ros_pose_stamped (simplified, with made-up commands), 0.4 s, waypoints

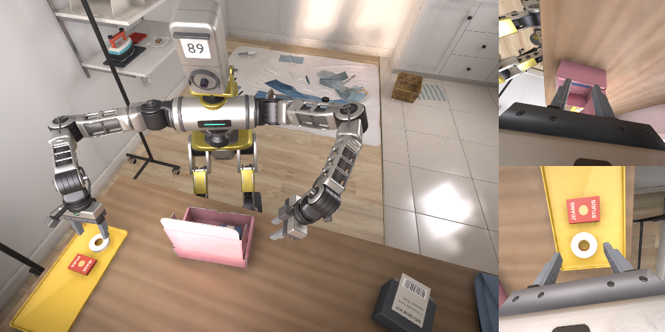R 431 -395 75, 25 -5 -97, -20 -98 0, 77. L 476 185 136, -10 -49 -86, 98 -20 0, 40. Base. Camera 834 91 850, -65 3 -76, 5 100 0
right_pose: {position: {x: 0.4308, y: -0.3946, z: 0.0750}, orientation: {x: 0.987, y: -0.100, z: 0.128, w: 0.013}}
right_gripper: {position: 0.0774}
left_pose: {position: {x: 0.4761, y: 0.1848, z: 0.1361}, orientation: {x: 0.747, y: 0.611, z: -0.203, w: 0.163}}
left_gripper: {position: 0.0401}
base: {forward: 0.0000, left: 0.0000, turn_left: 0.000}

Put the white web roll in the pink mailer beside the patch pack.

right_pose: {position: {x: 0.4351, y: -0.3978, z: 0.0196}, orientation: {x: 0.986, y: -0.105, z: 0.129, w: 0.015}}
left_pose: {position: {x: 0.4762, y: 0.1848, z: 0.1360}, orientation: {x: 0.747, y: 0.611, z: -0.203, w: 0.163}}
base: {forward: -0.0001, left: 0.0000, turn_left: 0.000}
